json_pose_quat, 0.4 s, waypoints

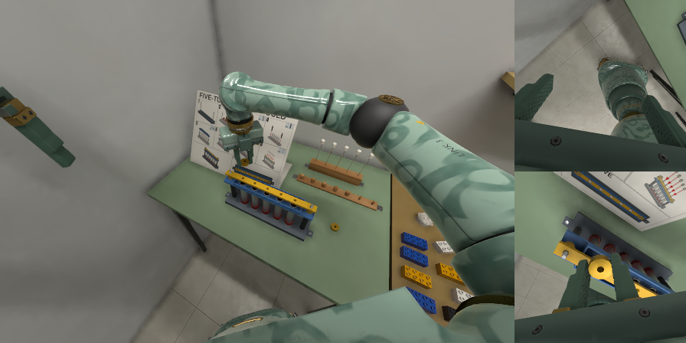R 529 -57 1001, -1 -3 -100, 10 -99 2, 26. L 384 287 1204, 0 1 -100, 0 -100 -1, 110. Base. Camera 142 -16 1378, 66 -14 -74, -21 -98 0
{"right": {"position": [0.529, -0.057, 1.001], "rotation": [0.013, 0.999, 0.050, -0.004], "gripper": 0.026}, "left": {"position": [0.384, 0.287, 1.204], "rotation": [0.004, -1.000, -0.001, 0.000], "gripper": 0.110}, "base": [0.000, 0.000, 0.000]}

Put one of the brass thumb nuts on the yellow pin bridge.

{"right": {"position": [0.540, -0.005, 1.004], "rotation": [0.010, 0.999, 0.051, -0.001], "gripper": 0.016}, "left": {"rotation": [0.000, -1.000, 0.000, 0.000]}}
